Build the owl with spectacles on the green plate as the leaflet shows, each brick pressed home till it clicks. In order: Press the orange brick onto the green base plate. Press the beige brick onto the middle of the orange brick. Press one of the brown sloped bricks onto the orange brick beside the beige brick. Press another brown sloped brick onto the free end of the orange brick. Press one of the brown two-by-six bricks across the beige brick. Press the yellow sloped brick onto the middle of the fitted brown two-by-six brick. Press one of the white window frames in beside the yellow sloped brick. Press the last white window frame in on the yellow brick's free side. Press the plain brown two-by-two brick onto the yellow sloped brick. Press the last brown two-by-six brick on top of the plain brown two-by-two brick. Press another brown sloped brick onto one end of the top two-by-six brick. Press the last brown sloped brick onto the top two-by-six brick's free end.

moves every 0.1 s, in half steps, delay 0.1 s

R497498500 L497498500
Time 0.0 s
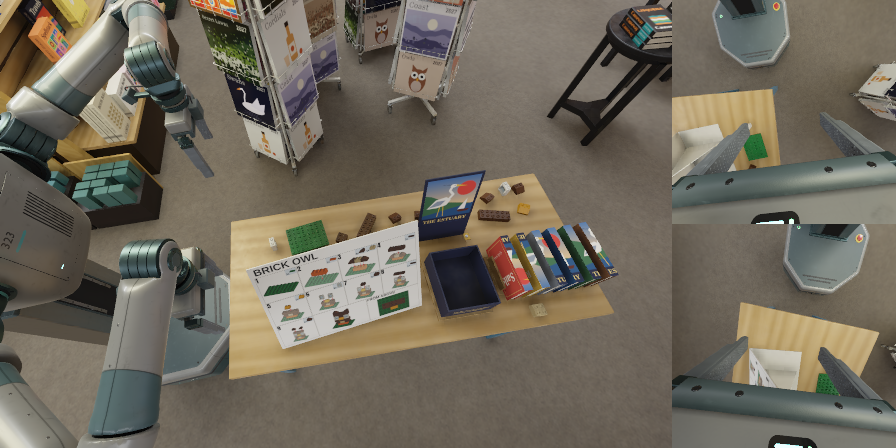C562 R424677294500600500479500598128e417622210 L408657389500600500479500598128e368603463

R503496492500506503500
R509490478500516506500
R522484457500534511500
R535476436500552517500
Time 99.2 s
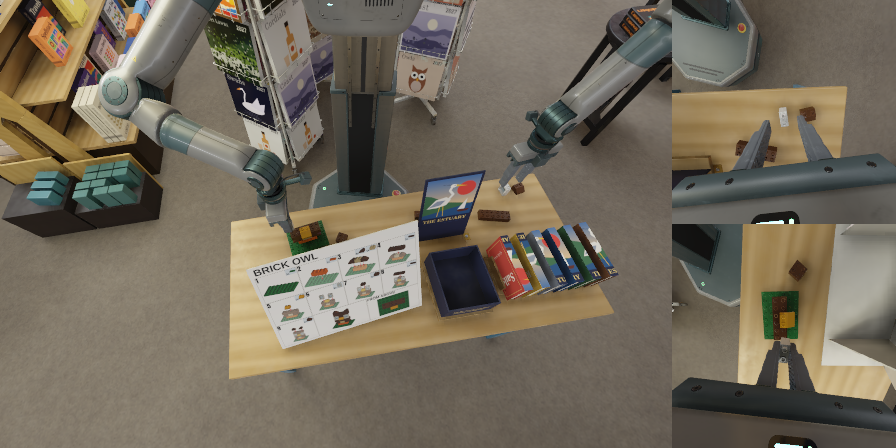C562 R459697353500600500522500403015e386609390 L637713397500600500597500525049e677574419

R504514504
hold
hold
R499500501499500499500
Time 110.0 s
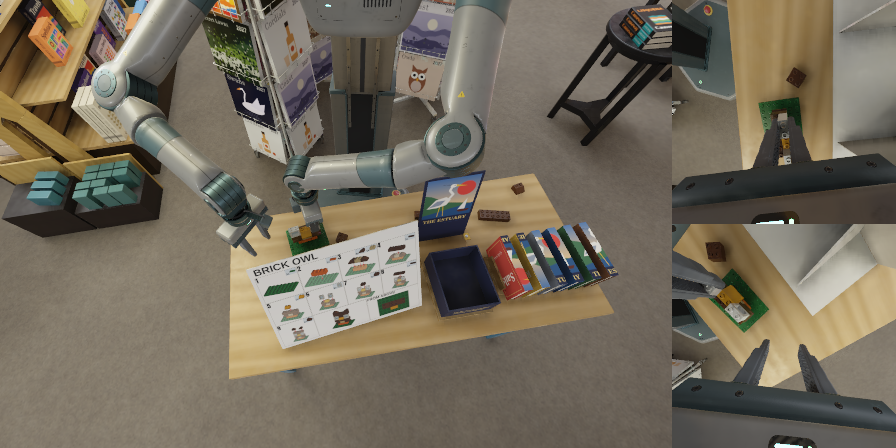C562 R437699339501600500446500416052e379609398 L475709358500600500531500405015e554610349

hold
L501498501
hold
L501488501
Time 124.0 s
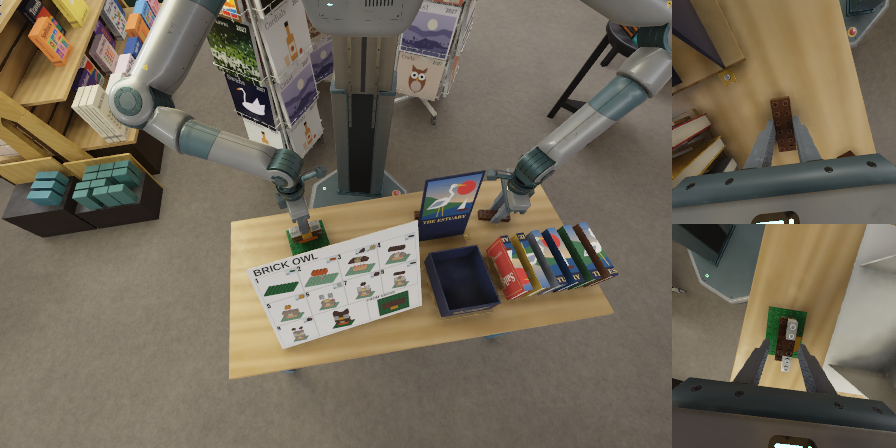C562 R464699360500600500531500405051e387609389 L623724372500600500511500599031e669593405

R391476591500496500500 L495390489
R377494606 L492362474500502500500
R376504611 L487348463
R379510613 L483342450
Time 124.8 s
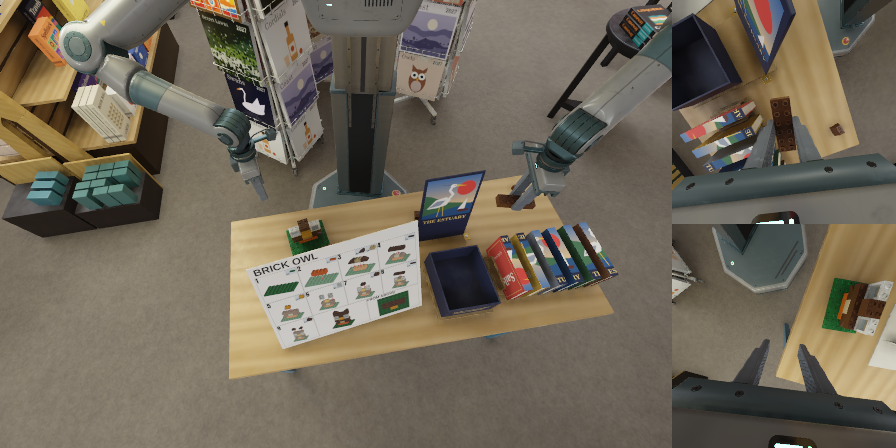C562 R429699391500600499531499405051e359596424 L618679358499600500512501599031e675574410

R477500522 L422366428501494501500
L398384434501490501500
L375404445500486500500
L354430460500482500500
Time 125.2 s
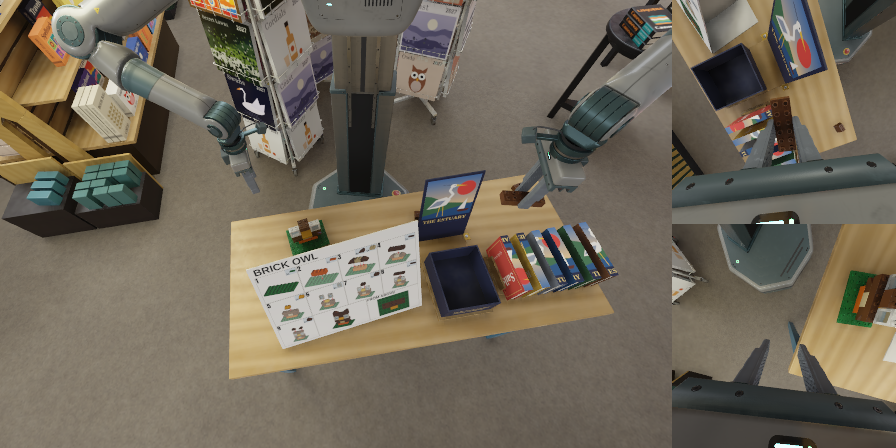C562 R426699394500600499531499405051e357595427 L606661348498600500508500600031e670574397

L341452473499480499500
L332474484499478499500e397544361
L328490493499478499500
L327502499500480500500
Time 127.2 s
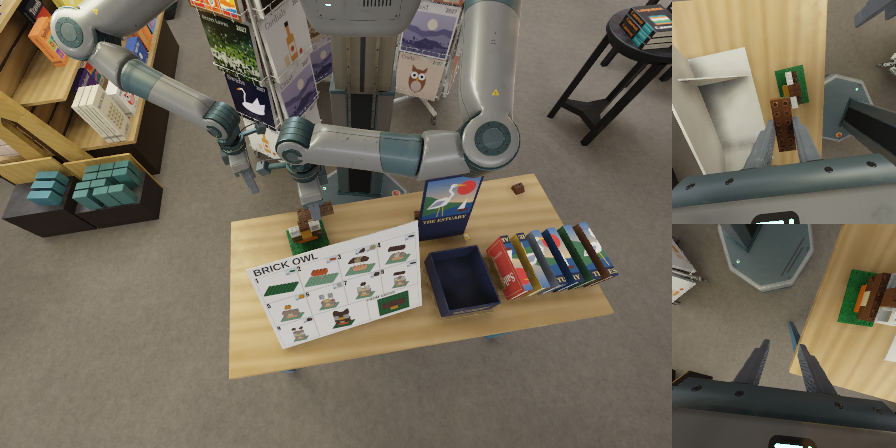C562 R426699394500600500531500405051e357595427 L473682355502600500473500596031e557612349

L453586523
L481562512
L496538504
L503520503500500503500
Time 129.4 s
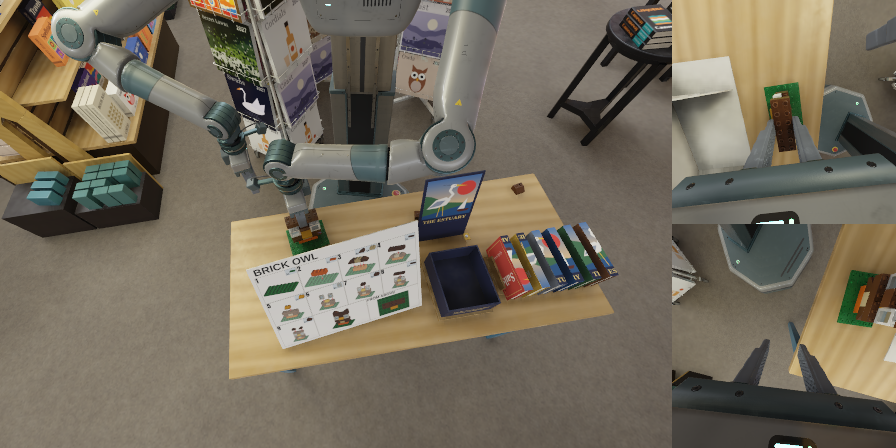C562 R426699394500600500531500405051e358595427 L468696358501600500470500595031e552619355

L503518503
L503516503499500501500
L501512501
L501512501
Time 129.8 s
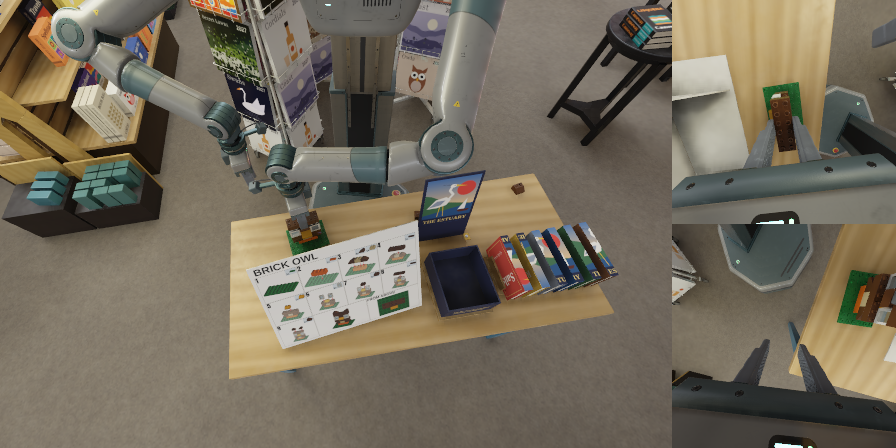C562 R426699394500600500531500405051e358595427 L468699358500600500470500595031e552621356

L501516501
L501520501
L501524501
L501528501
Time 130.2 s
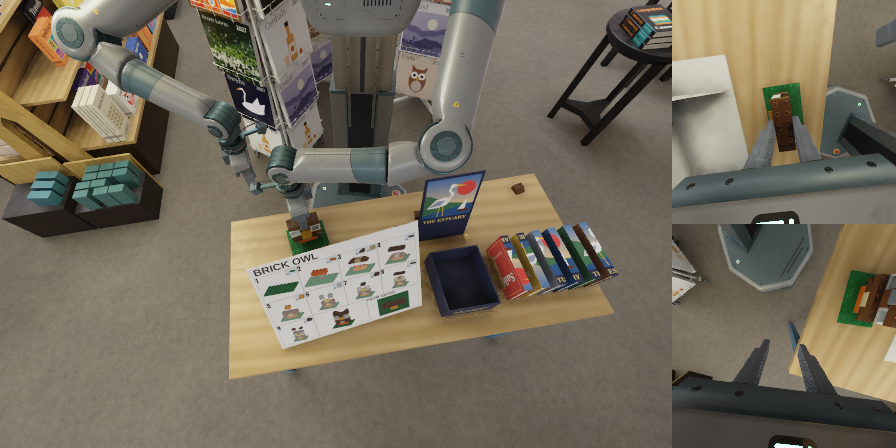C562 R427699394500600499531499405051e358595427 L468701358500600499469501595031e552621356

L501530501
L501528501
hold
hold
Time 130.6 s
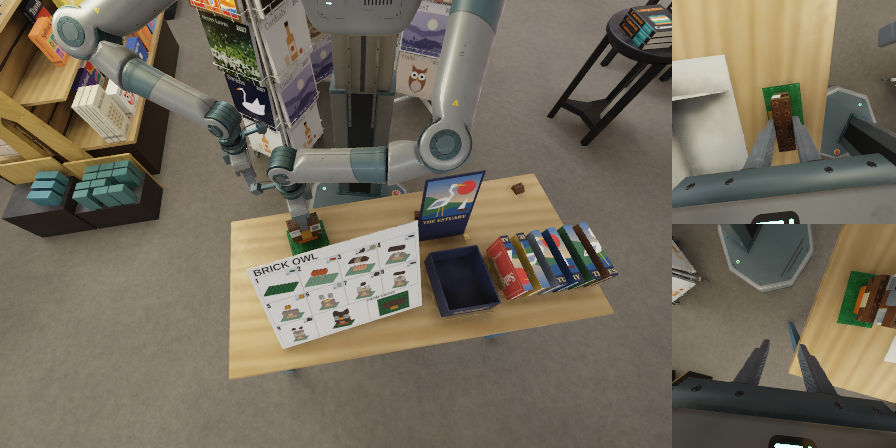C562 R427699394500600499531499405051e358595426 L468701358500600499470501595031e551621356

L504514502
L504502502
L504500502
hold
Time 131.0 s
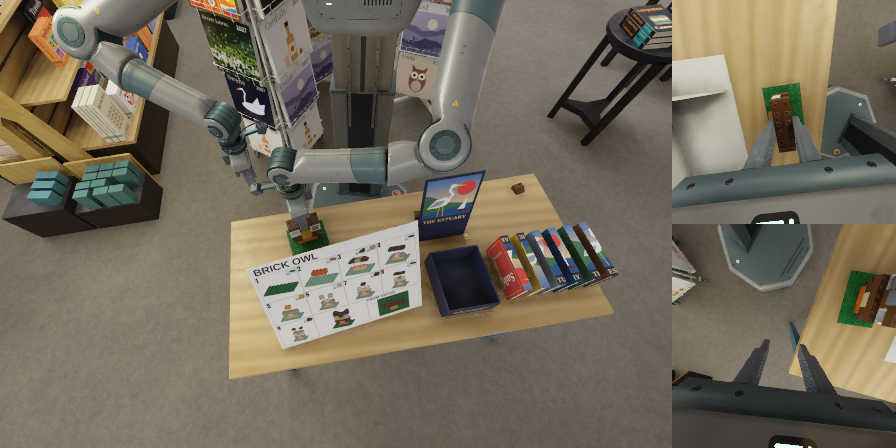C562 R426699394500600500531500405051e358595427 L468701358500600500470500595031e552621356

hold
L503500503
hold
hold
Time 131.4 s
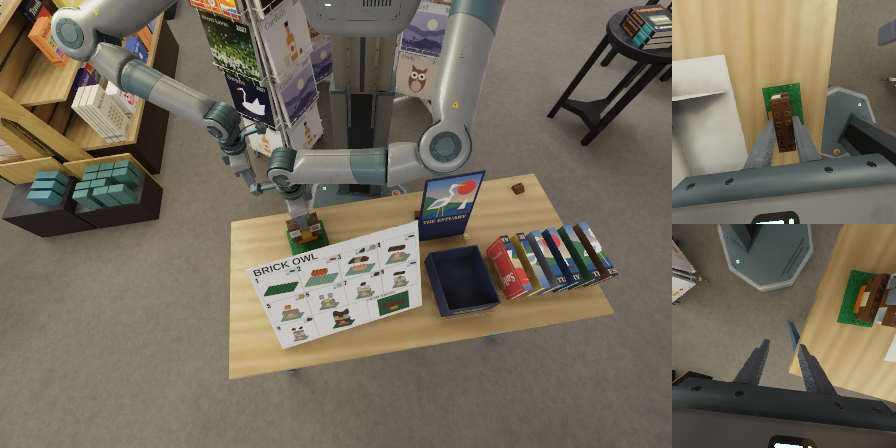C562 R426699394500600500531500405051e357595427 L468701358500600500470500595031e552621356

L503500503500500500521
hold
hold
hold
L501488501
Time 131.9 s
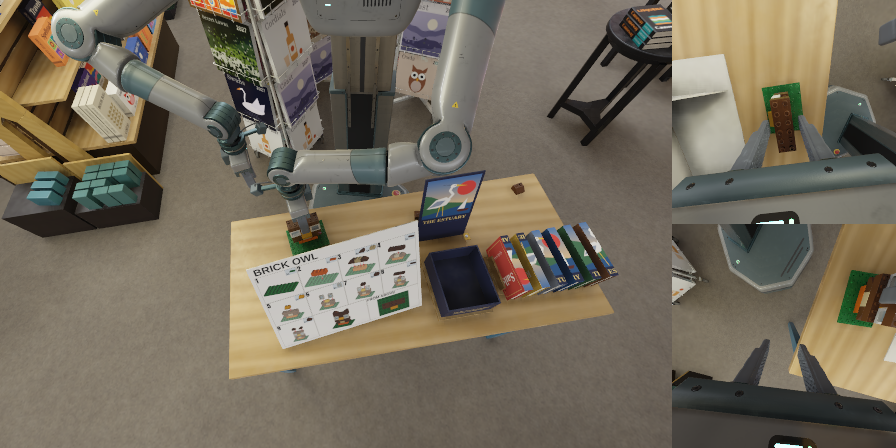C562 R426699394500600500531500405051e358595427 L468702358500600500470500595052e552622356

L501470501
L517452512500496500500
L543442531500488500500
R511500500500498500500 L579446554500480500500
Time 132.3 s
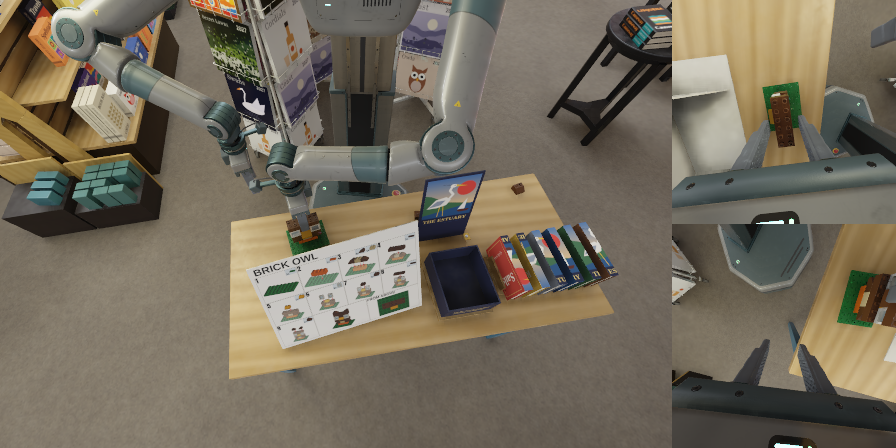C562 R426699394500600500531500405051e358595427 L471695361500600500466500594052e554620355

R530500499501494501500 L610460574500472500500
R558504497500486503500e528530448 L633476583500466500500
R588508493498476504500e548548423 L645490585501462499500
R615512490497468506500e571566401 L654498580501458499500
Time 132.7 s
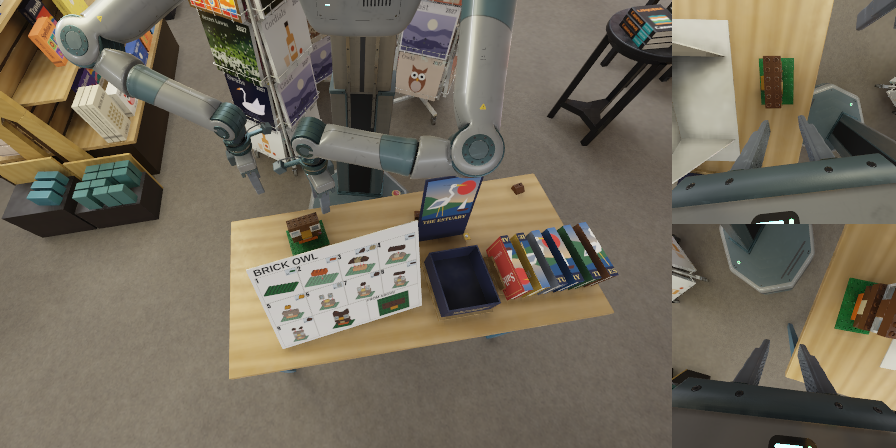C562 R436700393499600499539500408051e361599420 L492691373500600499449501586052e572624355

R637516487497464506500e596580389 L658504573501456499500
R652516485497462506500e616584384 L663510563501454499500
R657516485497460506500e630582384 L664512553501454499500
R660514485497460506500e642574388 L667516545501454499500
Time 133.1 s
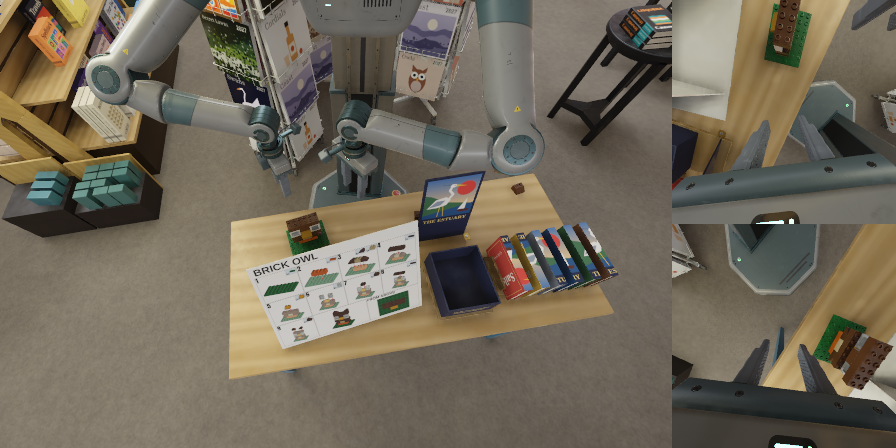C562 R460703390496600497558500418051e378612402 L517692383500600500429500571052e596629363

R660514485494460506500e651566397 L667516539501454499500
R660514485494460506500 L668518533501454499500
R660514485496460504500 L668518530501454499500
R659514484496462504500 L668518528501456499500
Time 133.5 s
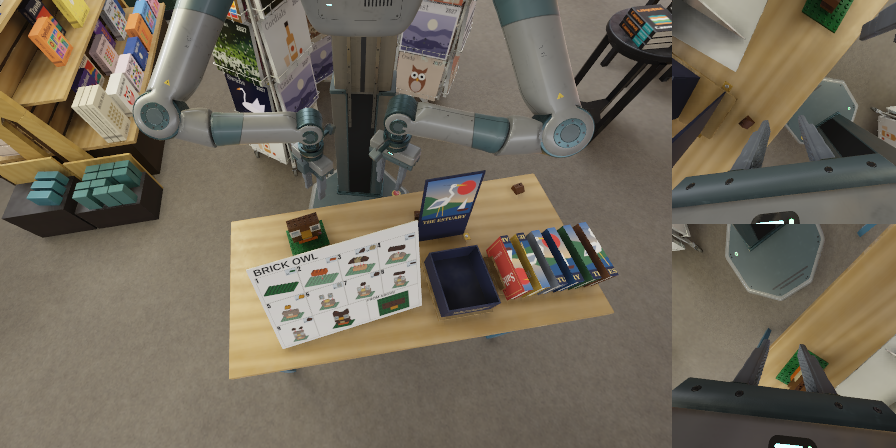C562 R482705388494600494573500431051e404623386 L541695388500600500415500553052e625627375

R660516482494462503500 L669518526500456500500
R659516484494462503500 L668516525499456499500e659416602
R659516484494462503500 L669514526499458499500e648400605
R657514482494464503500 L666514526499458499500e632388603
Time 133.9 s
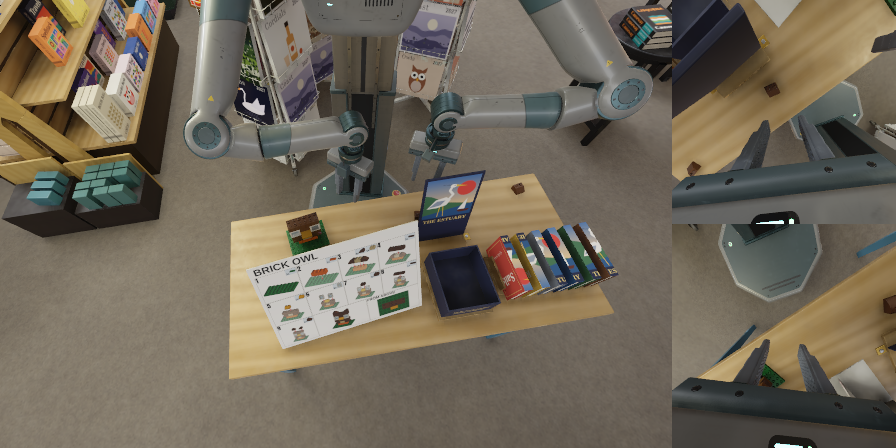C562 R512709384493599490587501451051e431628377 L572698392500600500404500527052e652614393

R657514479494464500500 L666512526499460499500e618378603
R659512481494464500500 L665514525499460499500e603372598
R659510481494462500500 L666514523499462499500e584370591
R657506482494462500500 L665514522500462500500
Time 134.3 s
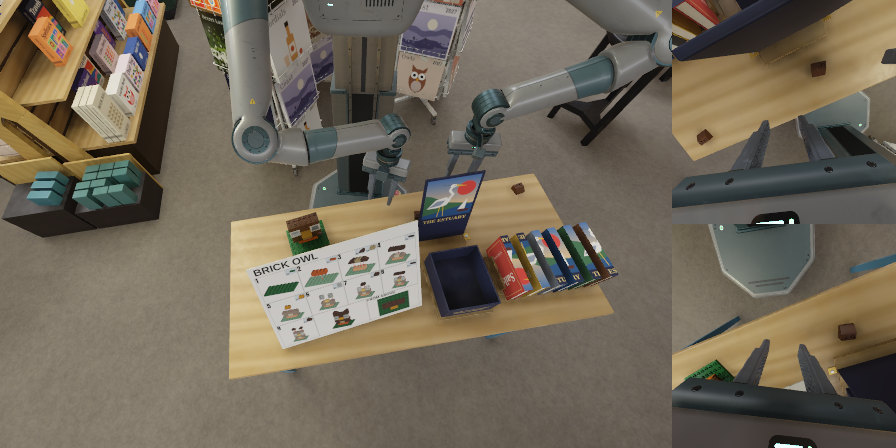C562 R535711381494599487594501467051e457628374 L596701396500600500400500507052e670594409

R655504479494462500500 L665514519500462500500
R638506482496466498500 L665516516500462500500
R608512485496474498500 L667520515500462500500
R571514490497482497500 L664526509499464499500
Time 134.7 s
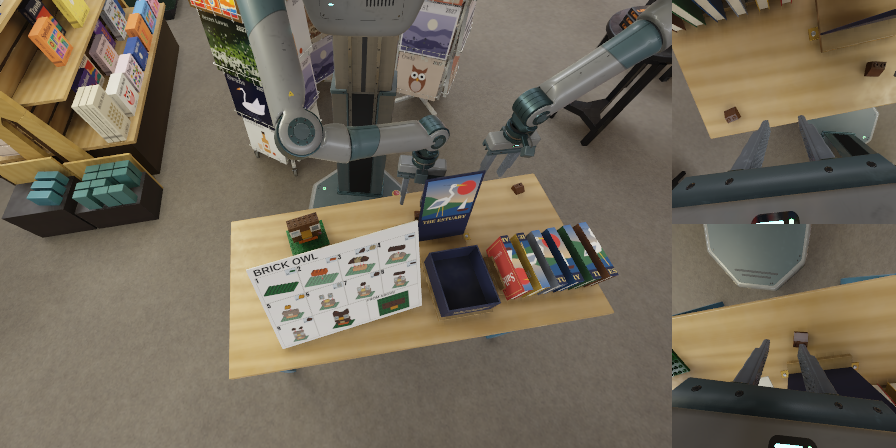C562 R558712378497599483599501486051e479625375 L624704398500600500401500486052e677575421

R537510495 L660534508500466500500
L636542506500470500500
L602548502499478499500
L562542501499486499500
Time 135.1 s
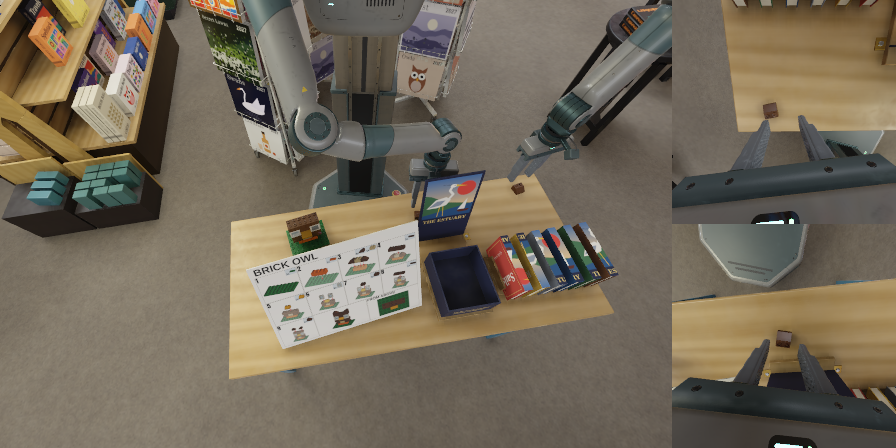C562 R563714377498598483600500490051e483624376 L647711399500600500405500469052e679569424

L530526502
hold
hold
hold
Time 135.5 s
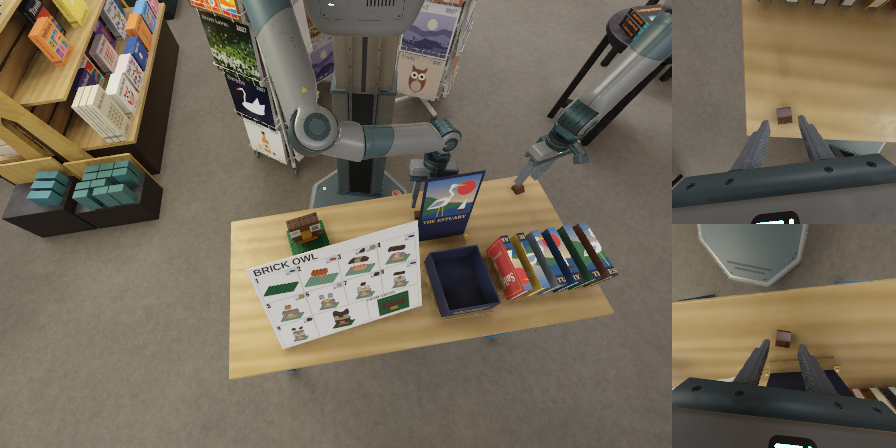C562 R563714377499598483600500490051e483625376 L651714399500600500406500466052e679570424

hold
hold
hold
R496498501 L494500503
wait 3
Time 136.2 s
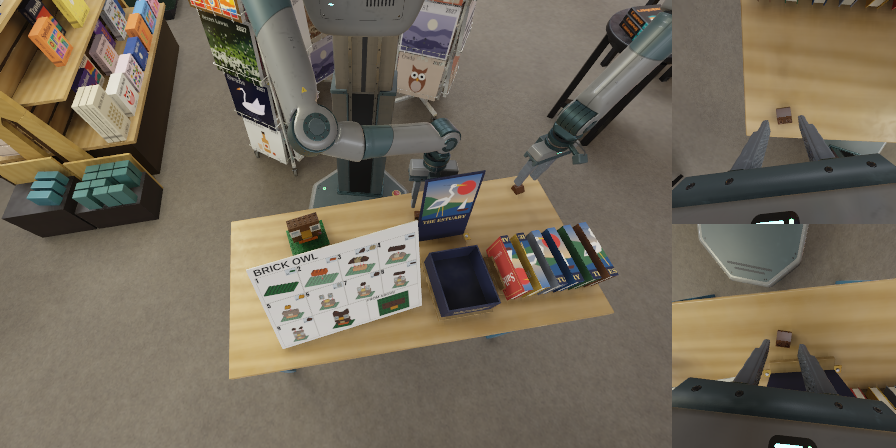C562 R563714377499598483600500490051e483625376 L650714399500600500406500466052e679571424

hold
R497512500
R497526497500498500500
R496544496
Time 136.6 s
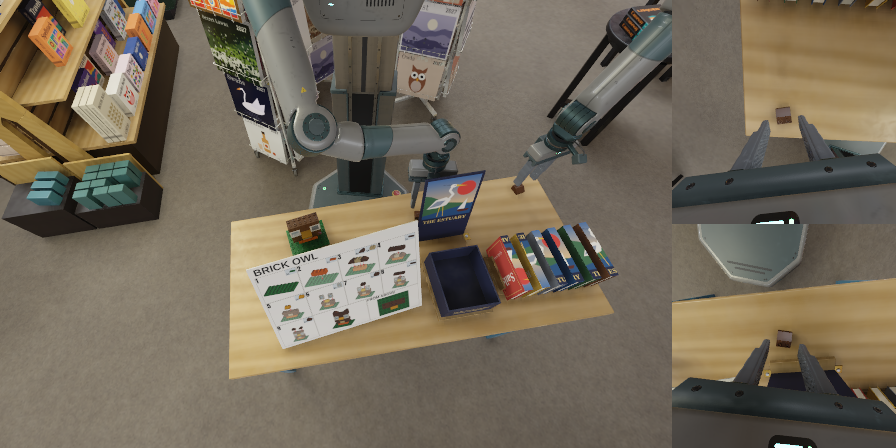C562 R563716377499598483600500491051e483625376 L650714399500600500406500466052e679571424

R497554494
R497554494
R497546494500500500500
R499530496
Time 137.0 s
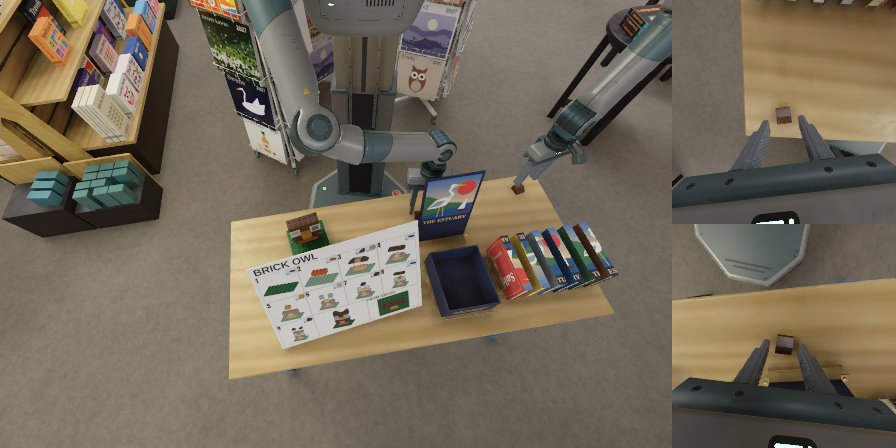C562 R562724376498599483600500491051e484628379 L650714399500600500406500466052e679571424

hold
R499504501
hold
hold
R499498501500500500460
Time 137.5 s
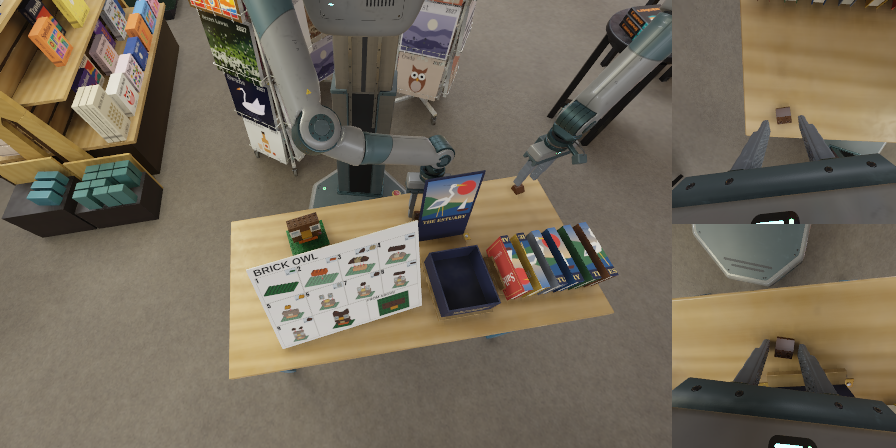C562 R562726375498599483600500491051e484629380 L650714399500600500406500466052e679571424

R499498501500500500460
R499498501500500500460
R499498501500500500490
R499498501500500500490
R499498501500500500490
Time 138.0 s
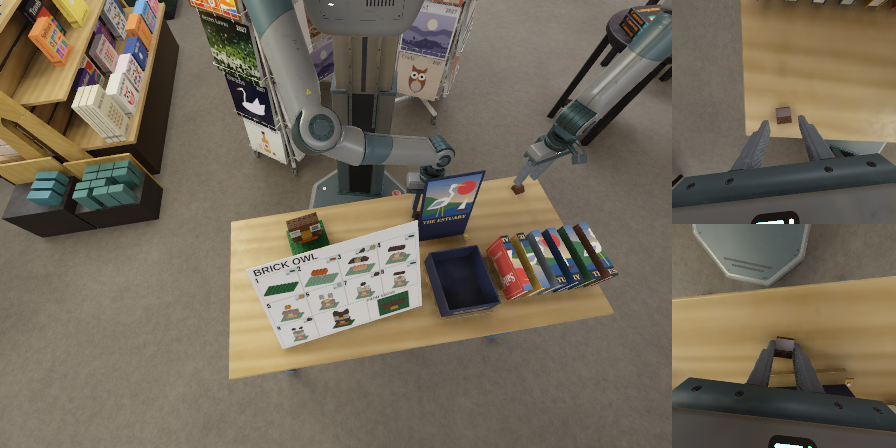C562 R562726375498599483600500491030e484629380 L650714399500600500406500466052e679571424

R498488504e499502501
R496470507
R473456512497508500500
R435448513497520500500
R395446512496534501500
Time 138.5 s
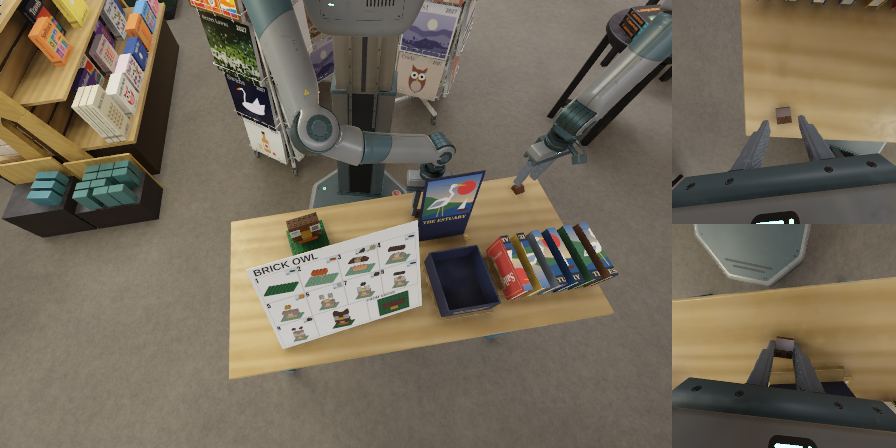C562 R559721376498598482599500487030e480628378 L650715399500600500406500466052e679571424

R364444506496544501500
R347440497499550501500e368498477
R342434485499552501500
R345428474501552501500
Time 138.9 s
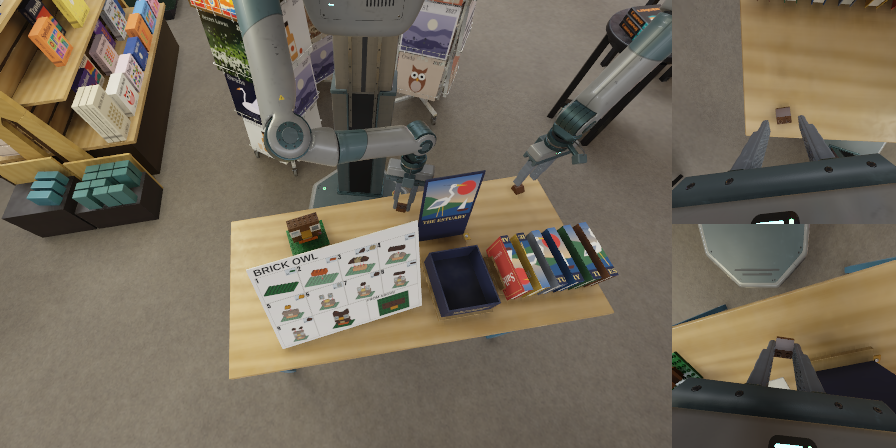C562 R536711376493598482593499463030e459627373 L650714399500600500406500466052e679571424

R347424467501550501500
R348424463503548500500
R349424461503548500500
R348426463503548500500
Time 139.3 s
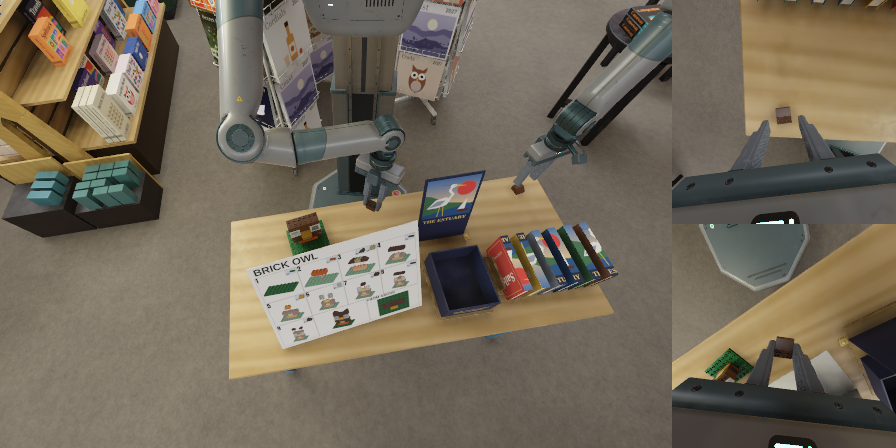C562 R515701371490598485581500442030e435622371 L650714399500600500406500466052e679571424

R345430463500550500500e360458518
R344438464500550500500e362460530
R341446464500550500500
R341458461501550501500
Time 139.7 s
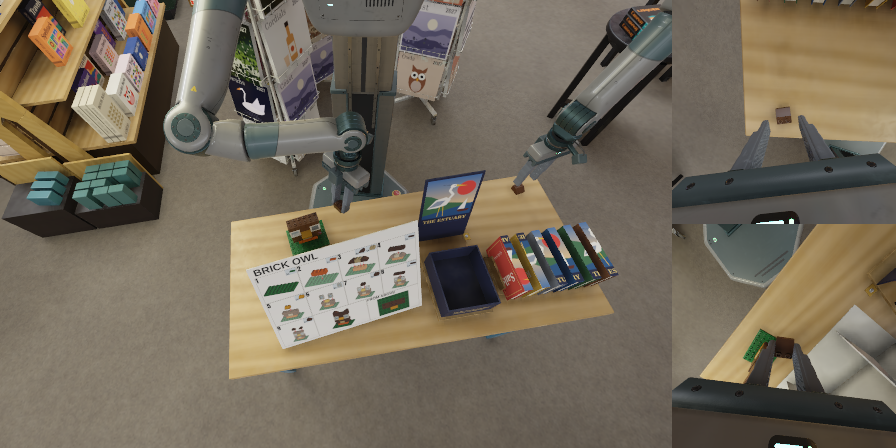C562 R490690364487599489562500421030e412615375 L650714399500600500406500466052e679571424

R341472458501552501500
R359488460499546501500
R389506468499536501500
R425516480499524501500
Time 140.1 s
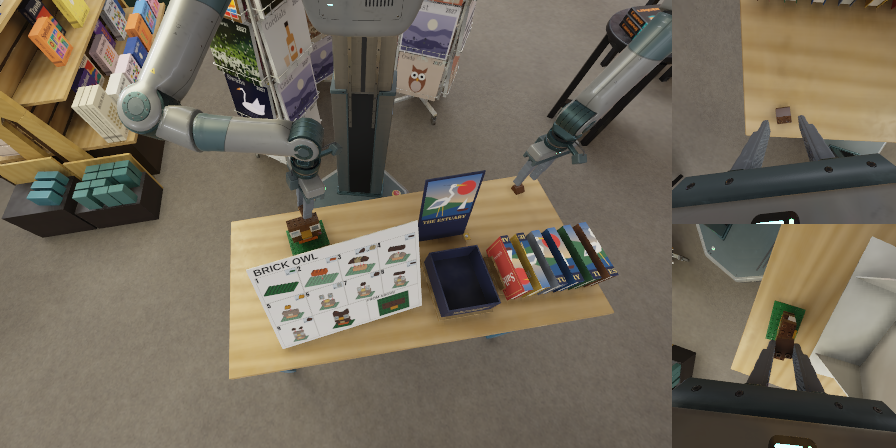C562 R466686358484599494538500407030e393609383 L650714399500600500406500466052e679571424

R461520491
R483516497
hold
hold
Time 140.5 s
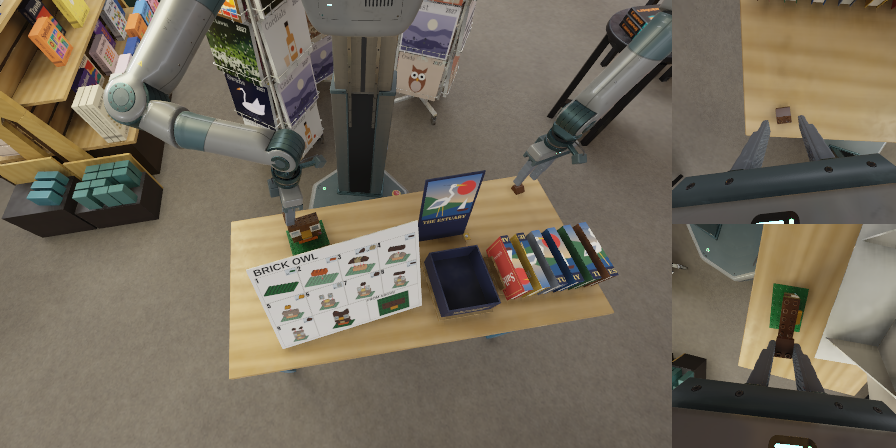C562 R459689355483598495531500405030e391609386 L650714399500600500406500466052e679571424

hold
hold
R499508501
R500516500
R501522501
